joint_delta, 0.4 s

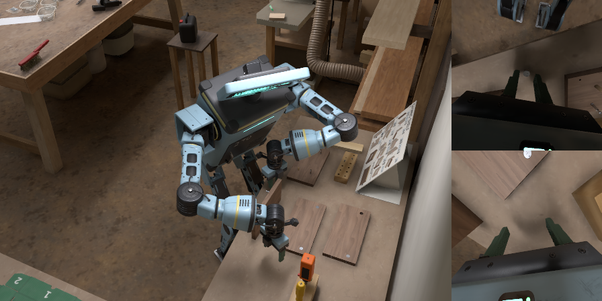R joints 115 42 -96 91 88 -81 139, 552 -239 855, 0 0 -100, 100 1 0, 76. L joints 116 8 -111 131 74 -76 125, 254 14 813, 1 0 -100, 0 100 0, 30. Torso joints 396. Base. Camera 1300 -910 2312, -62 40 -68, 58 81 -5

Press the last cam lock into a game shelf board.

R499500499499500501500500 L485496476488474513501500 T501 B500500500
